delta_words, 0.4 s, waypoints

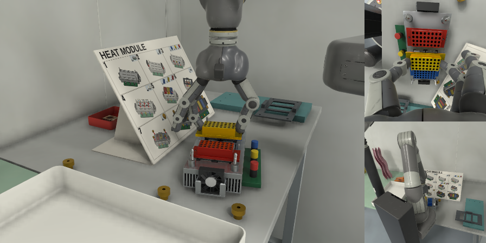R 85 250 656, 1 100 1, -97 0 23, 68, tips 0 -47 176, 30 95 176, 0 45 178, -30 94 176. Base. Camera 361, 0 35 94, 100 0 0

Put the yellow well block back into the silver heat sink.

R down 9 away 1 tipaway 0 close 15t500515498i500501500m500476496r500500500 B500500500
